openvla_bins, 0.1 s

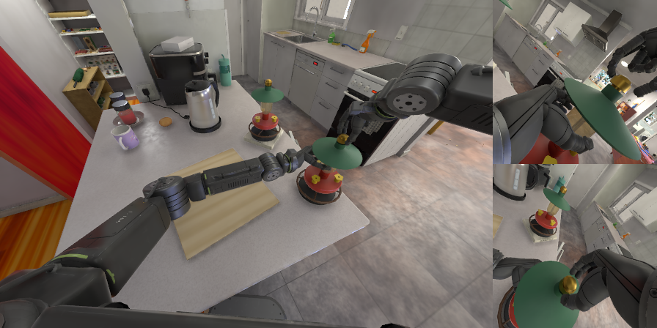R 278 -79 461, 0 67 74, 9 -74 67, 36, tips 12 15 104, 20 62 105, 6 64 105, -9 35 48, -18 35 44. L 266 -14 539, 95 30 -12, -31 71 -64, 61, tips 13 -3 104, 18 -77 105, 5 -77 105, -9 -76 102, -24 -75 92. Base. Camera 1485, -1 -67 -74

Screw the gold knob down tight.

128 124 121 128 128 128 179 128 128 128 128 128 128 128 128 128 128 127 131 128 128 128 120 126 130 128 128 128 247 128 127 129 128 128 128 128 129 128 128 128 128 128 127 128 128 128 128
